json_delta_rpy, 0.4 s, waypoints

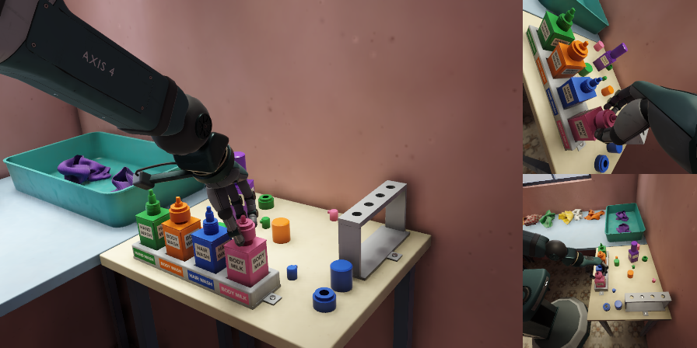R 510 81 918, 11 -20 -97, 90 44 1, 39, tips 15 20 125, 24 74 126, 6 73 125. Base. Camera 7 -395 1269, 71 61 -35, 63 -78 -7

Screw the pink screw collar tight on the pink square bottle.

{"arm": {"position": {"x": -1.7, "y": 2.0, "z": 0.2}, "rotation": {"roll": -18.3, "pitch": -8.2, "yaw": 23.0}, "grip": 0.41, "thumb": {"thumb_x": 0.1, "thumb_y": -0.6, "thumb_z": 0.0}, "index": {"index_x": 0.0, "index_y": -0.8, "index_z": 0.0}, "middle": {"middle_x": 0.0, "middle_y": 0.0, "middle_z": 1.0}}, "base": {"forward": 0.1, "left": 0.0, "turn_left": 0.0}}
